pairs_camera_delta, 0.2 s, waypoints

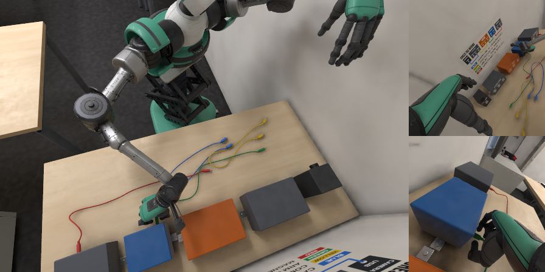R -173 305 670, 2 62 79, -95 26 -18, 13, tips 18 27 107, 18 65 108, 6 43 66, -9 42 58, -22 40 52. L 312 -229 463, -7 51 86, 5 -86 51, 96, tips 15 12 123, 21 -106 124, 4 -106 125, -13 -107 122, -28 -104 102. Base. Camera 1516, 6 -44 -90

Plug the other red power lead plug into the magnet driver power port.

R: position x=+0 y=-2 z=-2 grip=+1 thumb thumb_x=-1 thumb_y=+1 thumb_z=+0 index index_x=-1 index_y=+1 index_z=+0 middle middle_x=+0 middle_y=+0 middle_z=+6 ring ring_x=+0 ring_y=-1 ring_z=+5 little little_x=+1 little_y=+0 little_z=+3 | L: position x=+0 y=+0 z=+0 | base forward=+0 left=+0 turn_left=+0.0
